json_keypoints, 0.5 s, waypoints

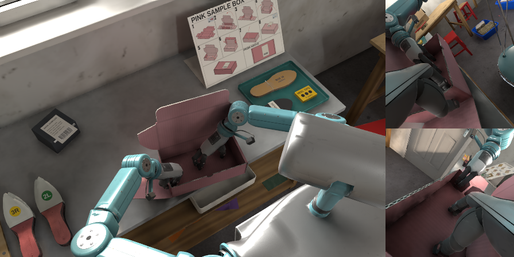R 483 -38 797, -6 2 -100, 10 99 2, 79, tips 12 1 125, 21 96 127, 4 95 125. L 469 131 809, 0 5 -100, 1 100 5, 0, tips 14 -31 123, 21 -42 122, 6 -45 123. Base. Camera -29 344 1931, 49 -29 -82, -51 -86 0
{"right": {"points": [490.4, -40.8, 917.0, 478.0, -87.6, 796.4, 487.8, 11.3, 798.0], "thumb": [12.0, 1.1, 124.6], "index": [21.2, 96.2, 127.0], "middle": [3.9, 94.6, 124.8]}, "left": {"points": [468.8, 125.8, 928.9, 469.0, 141.3, 809.5, 468.7, 121.3, 808.5], "thumb": [13.7, -31.2, 123.2], "index": [20.6, -42.1, 122.0], "middle": [6.0, -44.9, 122.6]}, "base": [0.0, 0.0, 0.000]}

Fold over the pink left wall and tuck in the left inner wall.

{"right": {"points": [489.2, -44.8, 907.4, 475.4, -93.2, 786.7, 486.2, 10.3, 788.9], "thumb": [15.0, -1.0, 124.6], "index": [21.5, 100.8, 125.3], "middle": [3.9, 96.4, 125.1]}, "left": {"points": [468.8, 141.0, 931.3, 468.5, 142.5, 810.9, 468.3, 122.5, 812.3], "thumb": [18.1, -59.6, 111.5], "index": [18.5, -30.4, 115.3], "middle": [5.4, -38.8, 119.3]}, "base": [-0.1, 0.0, 0.000]}
